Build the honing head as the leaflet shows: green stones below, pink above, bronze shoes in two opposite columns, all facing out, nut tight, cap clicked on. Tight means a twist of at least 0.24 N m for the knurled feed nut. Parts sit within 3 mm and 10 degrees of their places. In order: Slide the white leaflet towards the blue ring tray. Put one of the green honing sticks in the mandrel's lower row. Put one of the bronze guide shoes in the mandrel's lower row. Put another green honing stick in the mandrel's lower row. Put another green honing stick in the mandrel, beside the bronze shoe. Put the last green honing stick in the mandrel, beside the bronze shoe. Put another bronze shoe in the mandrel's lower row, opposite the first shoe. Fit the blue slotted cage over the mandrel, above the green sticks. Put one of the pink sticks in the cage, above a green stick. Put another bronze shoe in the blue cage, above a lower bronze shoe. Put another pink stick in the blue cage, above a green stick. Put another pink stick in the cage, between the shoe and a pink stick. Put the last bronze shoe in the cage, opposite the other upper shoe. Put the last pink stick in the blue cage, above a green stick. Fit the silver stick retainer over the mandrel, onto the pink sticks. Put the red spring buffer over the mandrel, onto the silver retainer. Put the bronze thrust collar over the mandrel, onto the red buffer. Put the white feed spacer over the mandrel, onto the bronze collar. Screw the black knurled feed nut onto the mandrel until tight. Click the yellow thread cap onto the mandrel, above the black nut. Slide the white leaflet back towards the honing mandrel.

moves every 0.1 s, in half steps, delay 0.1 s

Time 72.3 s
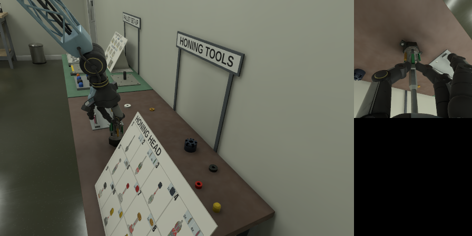C529 R441614443509595528414493551006t500484675i530594676m500514677r470594677e376461375

hold
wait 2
R498498499
R498490499
R500490500
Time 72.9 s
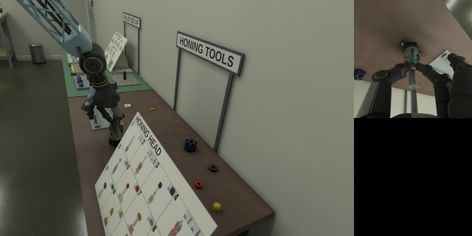C529 R441613443509595528414493551006t500484676i530594676m500514678r470594677e375461374

R500494500
hold
hold
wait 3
R497500492500502500500
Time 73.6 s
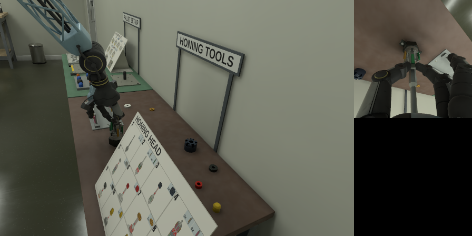C529 R441612443509596528414493551006t500484676i530594676m500514678r470594677e374460374

R495500487
hold
R500502500
R502508505
